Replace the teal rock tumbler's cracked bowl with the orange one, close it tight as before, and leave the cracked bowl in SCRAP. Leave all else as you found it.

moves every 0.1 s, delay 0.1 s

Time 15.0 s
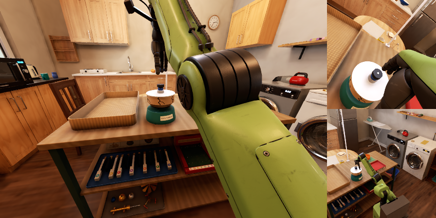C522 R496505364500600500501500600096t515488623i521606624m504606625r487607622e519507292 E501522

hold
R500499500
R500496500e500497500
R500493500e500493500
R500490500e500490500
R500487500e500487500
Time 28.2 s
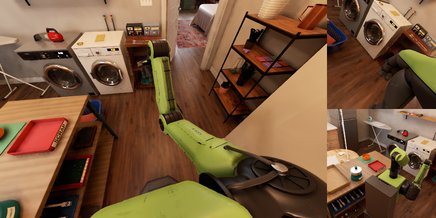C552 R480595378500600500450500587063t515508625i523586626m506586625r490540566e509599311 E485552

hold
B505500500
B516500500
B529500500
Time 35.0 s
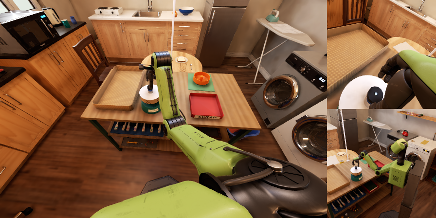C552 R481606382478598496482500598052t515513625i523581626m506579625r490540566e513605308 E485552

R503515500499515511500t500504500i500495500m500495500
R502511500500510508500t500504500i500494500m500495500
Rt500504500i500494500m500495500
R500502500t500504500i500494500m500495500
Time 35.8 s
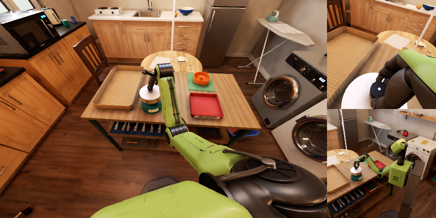C552 R481612383463593501503500600031t515522625i524568626m506568626r490540566e516612302 E485552

Rt500513497i499494498m500495498r500500498
Rt501521494i499490496m500490496r500500497
Rt502523493i498488496m500489495
Rt502523493i498487496m500489496r500500497
Ri498487497r500500497
Rr500500497
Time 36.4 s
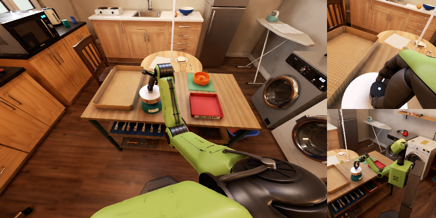C552 R481612383463593501502500600028t516524624i524567625m506566625r490540563e516612302 E485552

Rr500500497
hold
R499499500500498498500t502522494r500501497
R499499500500494495500
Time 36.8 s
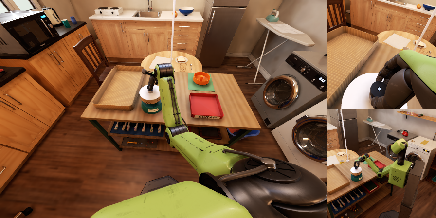C552 R481612383463593501502500600028t516524624i524567626m506566625r490540559e516612302 E485552

R498499500500489491500t501520495i499489497m500491497r500501498
R497499500501484488500r500501498
R497499500502481486500t500519495m500492497
R497499499503479485500t500518495i498490497r499501499
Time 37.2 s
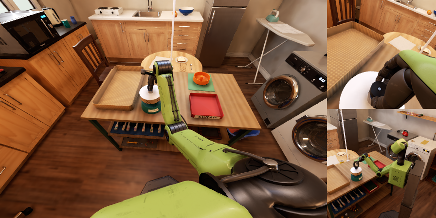C552 R481612383475597497487500599028t516524624i524567626m506566625r490542557e515609304 E485552

R496499499505478485500i498491497r499501500
R497500498506477486500t501517496
R498500498507478487500t501518496
R498500498508478487500t502520494i498489497m499490496
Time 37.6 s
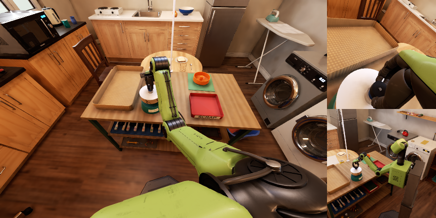C552 R480612382497600499456499590028t515524624i524567625m506567625r489543556e512606306 E485552

R498500497509478487500t502521494i498488497
R498500497510478488500
R499501497511479489500t501521494m500489496
R500501497512480489500
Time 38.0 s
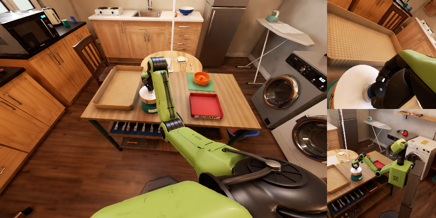C552 R480612382513598514429499571027t516524624i524567625m505566625r489543556e510606305 E485552

R500501497511484491500
R500501498509488494500
R501501498506493496500
R501501499503497498500t501520495
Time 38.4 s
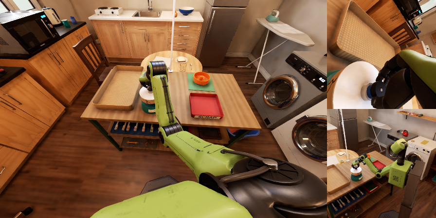C552 R480612382520592534414500552027t516524624i524567625m505566626r489543556e509610301 E485552

hold
R501500500t501519495i499489498m501490495
Rt501518495i499490498
Rt500509498i499495499m500495498
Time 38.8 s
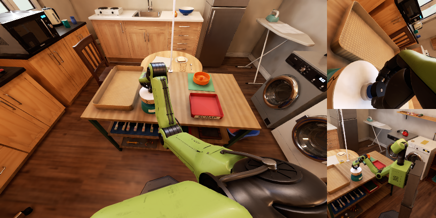C552 R480612382520591537413499549028t516524624i524567625m505567626r489543556e509610300 E485552

Rt500501500i499500500m499500500
R501499500498502501500t500499500i499502500m499501500
R501499501494507503500t500498500i500503500m500503500
R502499502490514507500t500497500i500503500m500503500
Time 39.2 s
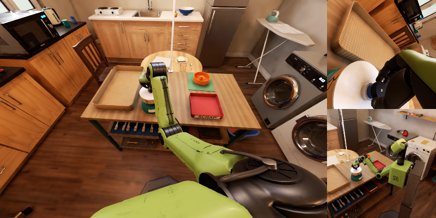C552 R480612382520591535413500550031t515523624i524568625m505568627r489543556e509610300 E485552

R502499503486520510500t500493500i500508500m500510499r500499502
R501499504486524513500t500491500i500512500m500511499r500499505
R502499504487525514500t500494500i500509500m501508499r500499505
R502500502490522512500t500497500i500504500r501499506
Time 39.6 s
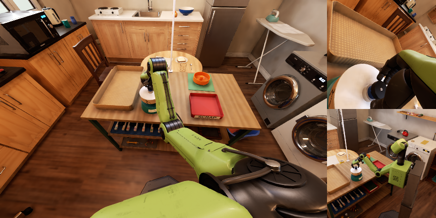C552 R480612382513598513430500572045t515516624i524577625m505577626r489542558e510606305 E485552

R501499501493517509500r501499505
R503499496496511506500i500499500
R507499488r500499502
R504499485500499501500
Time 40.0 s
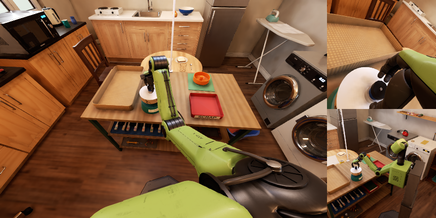C552 R480612382500600500451500587052t515513624i524581625m506580625r490541565e512606306 E485552

R494499487500496500500
R489500486500494500500
R491500482500494500500m501492499
R500499480m501490499
